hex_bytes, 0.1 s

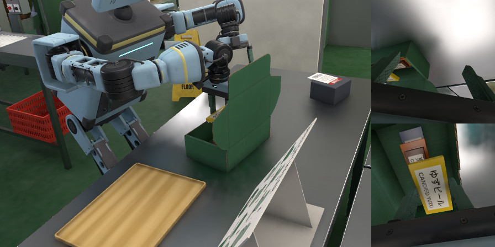R 68 586 1128, 0 100 1, -75 -1 66, 51. L 154 534 1395, 12 90 -42, 97 -1 26, 110. Base. Camera 710, -4 48 88, 100 8 0

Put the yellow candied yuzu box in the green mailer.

80477185A8008008009E6800800800800800800000800800800
